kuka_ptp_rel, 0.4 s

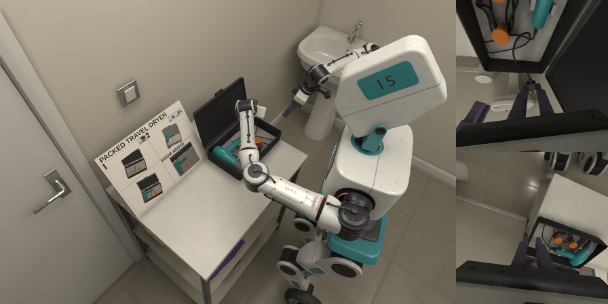R joints 133 71 -115 136 93 -83 65, 386 -275 170, 35 -1 -94, 4 100 0, 20. L joints 84 -4 -79 61 98 -54 -26, 524 -242 147, 6 -72 -69, 100 9 0, 23. Torso joints 314. Base. Camera 220 748 1106, 26 -57 -78, -90 -43 2

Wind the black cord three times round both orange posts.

R: PTP_REL {A1 6.04, A2 1.46, A3 5.76, A4 -3.97, A5 6.67, A6 -6.89, A7 -5.53}
L: PTP_REL {A1 -2.80, A2 1.93, A3 -4.92, A4 5.59, A5 -3.25, A6 5.33, A7 4.67}
L: GRIP(0.2)
SET_torso({t1 0.9})
